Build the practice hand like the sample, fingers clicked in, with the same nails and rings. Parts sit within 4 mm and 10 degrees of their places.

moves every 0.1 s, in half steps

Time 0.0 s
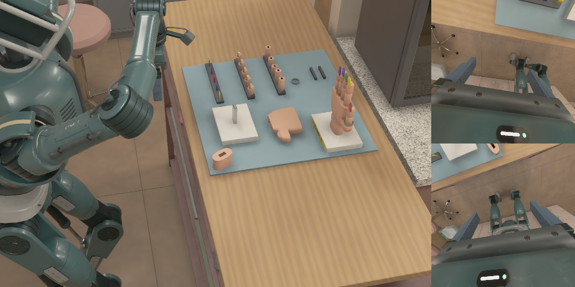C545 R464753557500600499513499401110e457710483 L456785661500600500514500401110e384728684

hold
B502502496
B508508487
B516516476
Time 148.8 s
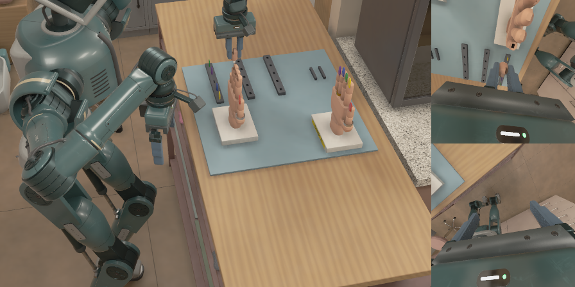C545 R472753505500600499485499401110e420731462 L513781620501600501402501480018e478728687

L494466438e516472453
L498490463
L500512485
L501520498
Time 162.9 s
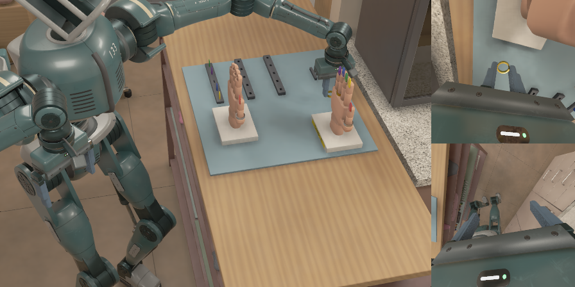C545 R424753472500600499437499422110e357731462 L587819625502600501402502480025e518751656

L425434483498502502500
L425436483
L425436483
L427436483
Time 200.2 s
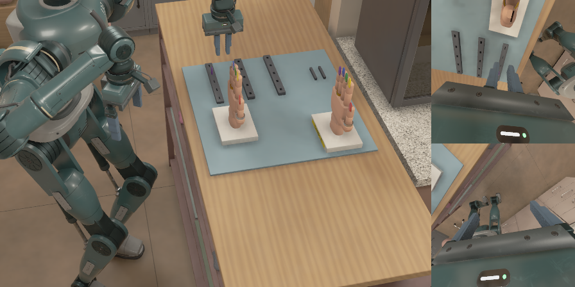C545 R449753523500600499468499405110e391731490 L504788635501600502402501480019e486733707

L475564583
L477566581e456534573
L480568580
L480566576
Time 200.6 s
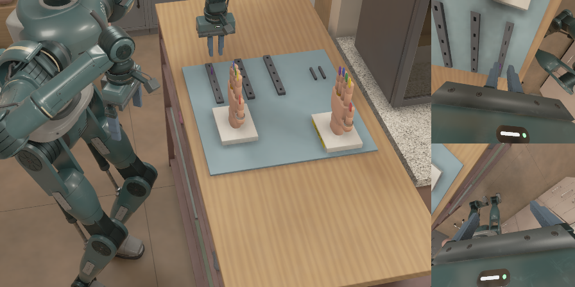C545 R449753523500600499468499405110e391731490 L499802652500600500402500480019e476742724

L482564566
L485558552
L491552533
L497544514
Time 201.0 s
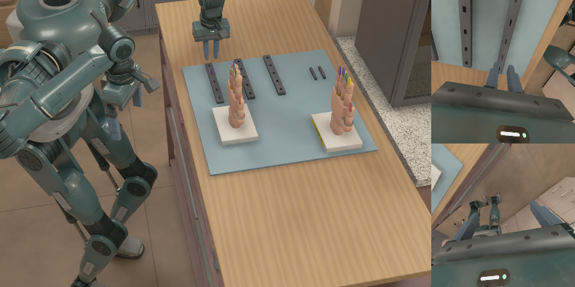C545 R449753523500600499468499405110e391731490 L496815663500600500402500480019e468749733

L500532502
L500520500
L500508500
hold
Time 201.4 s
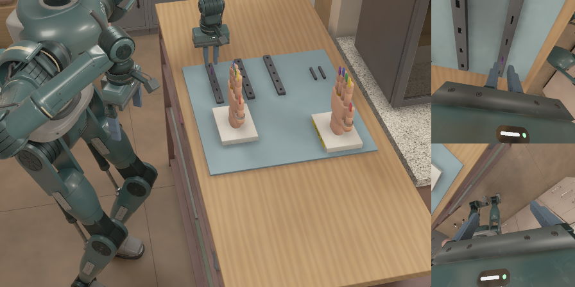C545 R449753523500600499468499405110e391731490 L496820664500600500402500480019e468751733

hold
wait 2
L500504500
L500512500
L502524498500500498500
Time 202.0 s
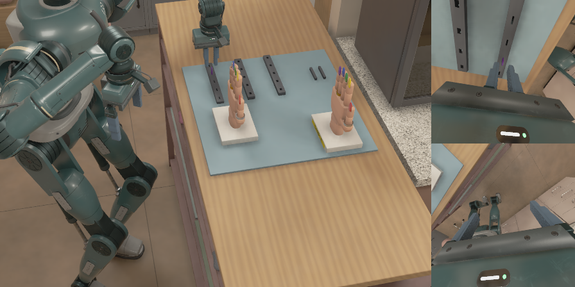C545 R449753523500600499468499405110e391731490 L496822664500600500402500480019e469751732

L502530498
L502524500
L502514500
L500508500
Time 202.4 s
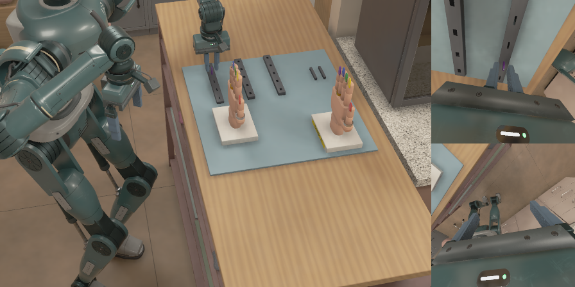C545 R449753523500600499468499405110e391731490 L497826664501600500402501480019e470752732

hold
hold
L500498500500500500482
hold
hold
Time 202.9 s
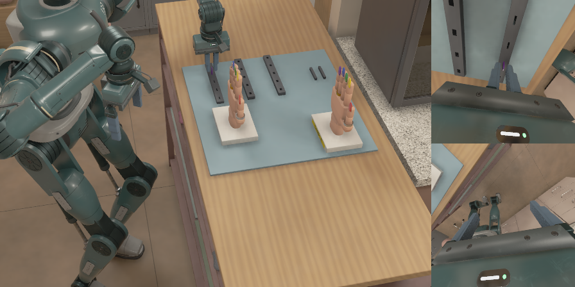C545 R449753523500600499468499405110e391731490 L496826664501600500402501480009e470752732

hold
hold
L500496500
L500488500
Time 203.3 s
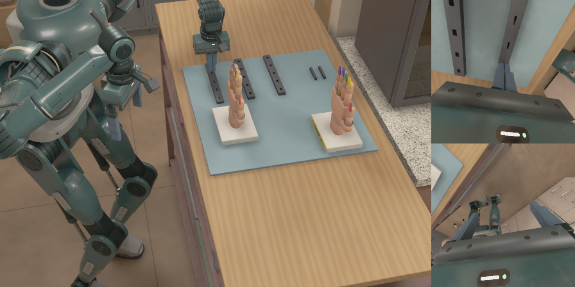C545 R449753523500600499468499405110e391731490 L496826664501600500402501480002e470752732

L500476498
L501466494
L504456478e513478488
L510448461
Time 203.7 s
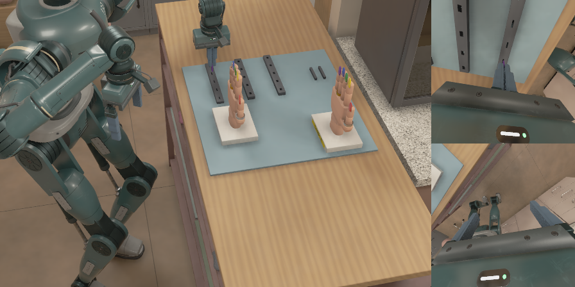C545 R449753523500600499468499405110e391731490 L497819662501600500402501480002e470750731

L515438446
L518430434
L519424426
L520424424e539452439
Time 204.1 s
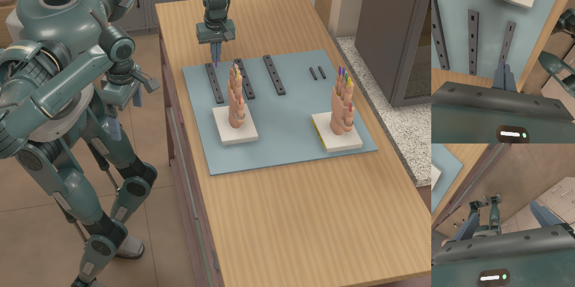C545 R449753523500600499468499405110e390731490 L500804648501600501402501480002e479742720

L522424425
L521422427
L521424427
L521426427
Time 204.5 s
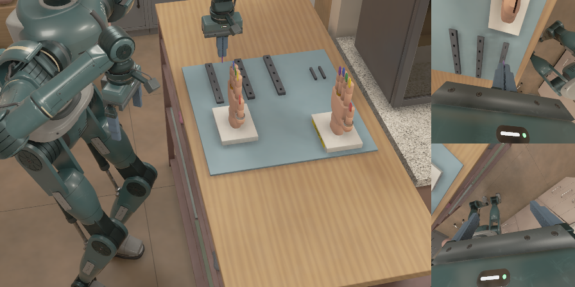C545 R449753523500600499468499405110e391731490 L505787633501600501402501480002e486733705

L520426424
L519428426e511460425
L518438432e506466430
L516452442e502474439
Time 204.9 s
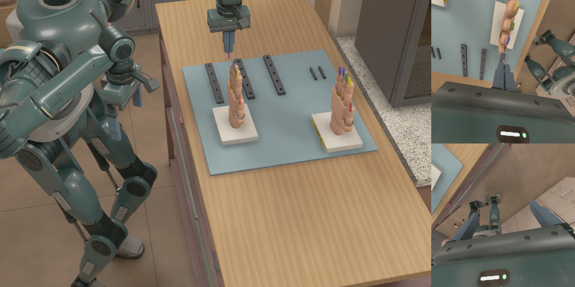C545 R449753523500600499468499405110e391731490 L509772617501600501402501480002e489725689

L510480463
L505506485
L503518496
L502516500
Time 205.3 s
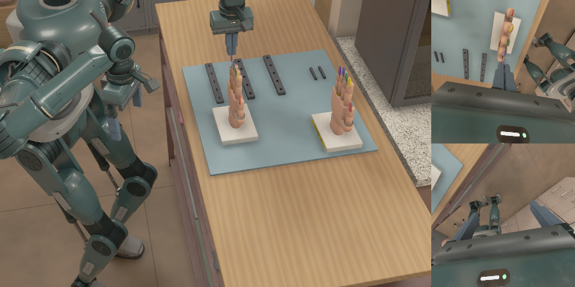C545 R449753523500600499468499405110e391731490 L511771612501600501402501480002e490724683

L500510500
hold
L500500500
hold
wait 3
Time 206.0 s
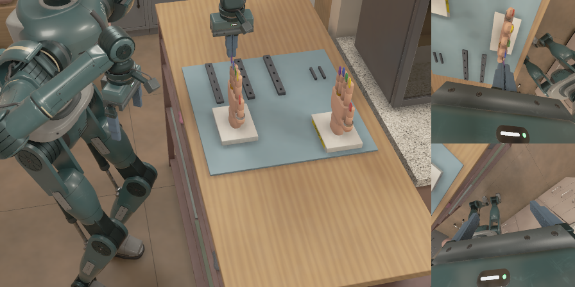C545 R449753523500600499468499405110e391731490 L511772612501600501402502480002e490725683

L500504500
L502510502
L504518503
L504522501
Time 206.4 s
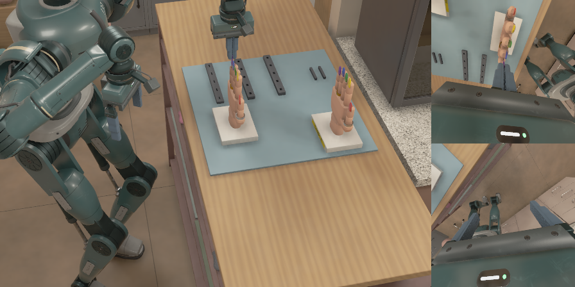C545 R449753523500600499468499405110e391731490 L511775612501600501402502480002e490726684

L500524500
L500522500
L500516502
L500510502
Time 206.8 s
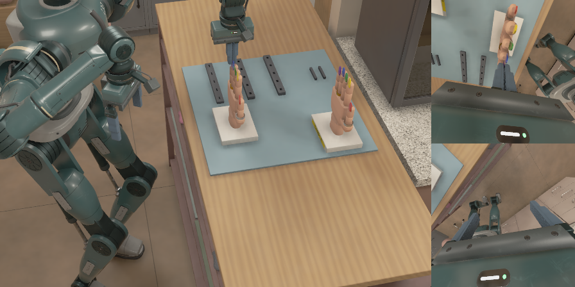C545 R449753523500600499468499405110e391731490 L511779612501600501402502480002e491728684

hold
L498502500
hold
L500500500
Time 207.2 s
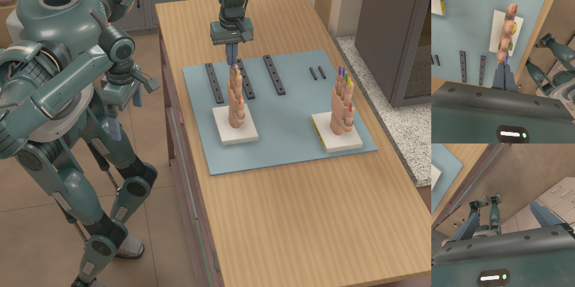C545 R449753523500600499468499405110e391731490 L511779612501600501402502480002e491728685

hold
hold
hold
hold
hold
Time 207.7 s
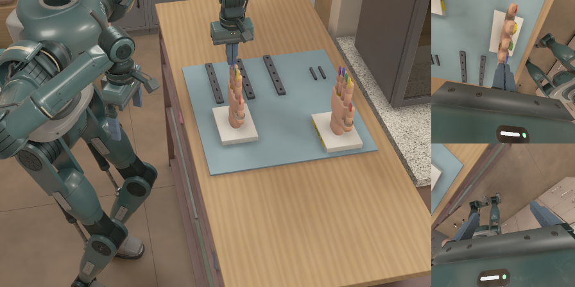C545 R449753523500600499468499405110e391731490 L511779612501600501402502480002e491728685

hold
L500500500500500500514
hold
hold
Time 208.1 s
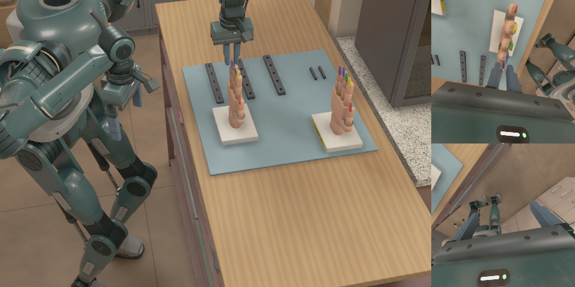C545 R449753523500600499468499405110e391731490 L511779612501600501402502480016e491728685

hold
hold
L500494500
L500486500
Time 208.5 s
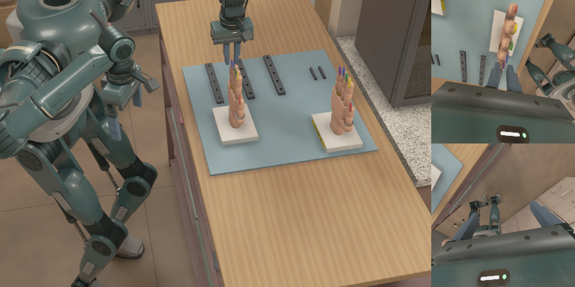C545 R449753523500600499468499405110e391731490 L511779612501600501402501480016e491728685

L499478506
L500474518500502500540
L500482549500502500540e487492544
L498496579500500500539e481502574
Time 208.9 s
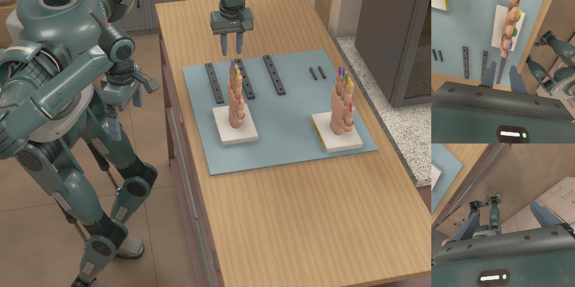C545 R449754523500600499468499405110e391731490 L511775619501600501402502481034e490726689

L498510600e477516591
L499518606e470522598
L498520598500500500500
L498518581
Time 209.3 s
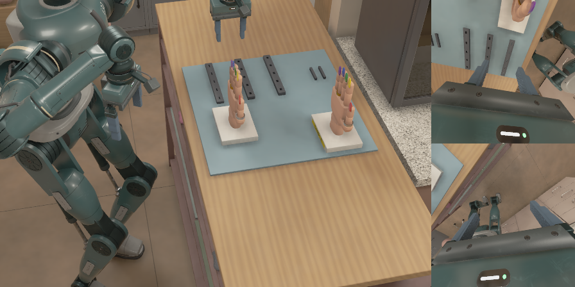C545 R449753523500600499468499405110e391731490 L510778641502600500402501480060e484730709

L497512553
L499508526
L500502508
hold
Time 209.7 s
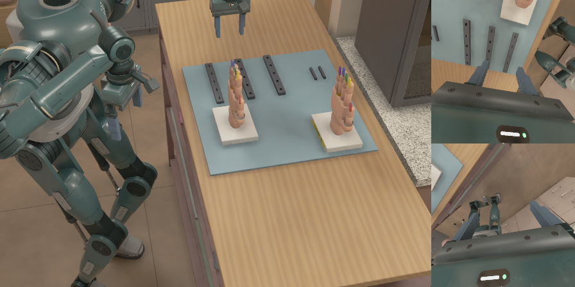C545 R449753523500600499468499405110e390731490 L510779646501600500402501480060e481733715

hold
hold
hold
hold
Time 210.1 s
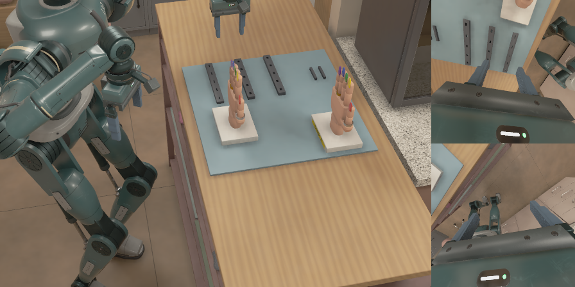C545 R449753523500600499468499405110e391731490 L510779646501600501402501480060e481733715

hold
hold
hold
hold
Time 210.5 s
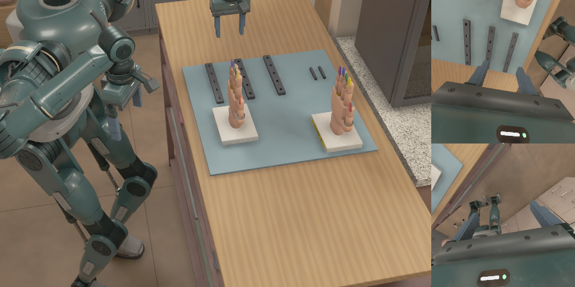C545 R449753523500600499468499405110e391731490 L510779646501600501402501480060e481733715

done
